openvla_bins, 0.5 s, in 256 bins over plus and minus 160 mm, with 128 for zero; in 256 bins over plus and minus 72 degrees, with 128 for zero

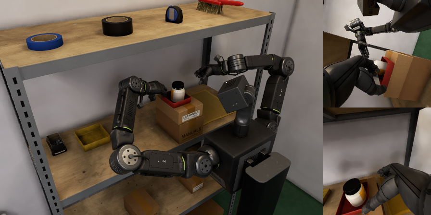R 176 -141 1251, -74 60 31, -6 -53 85, 81, tips 13 -11 103, 18 89 104, 3 90 106, -11 90 102, -24 88 86. L -15 -47 1197, 9 37 92, -92 39 -7, 36, tips 12 -15 105, 17 -64 106, 3 -62 105, -11 -62 102, -23 -61 92. Camera 853, 0 -85 -53

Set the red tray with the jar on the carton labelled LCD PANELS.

128 128 128 128 128 128 253 128 128 128 128 128 128 128 128 128 128 128 128 128 128 128 146 120 154 127 128 127 60 128 124 128 128 131 128 128 130 128 128 129 128 128 128 128
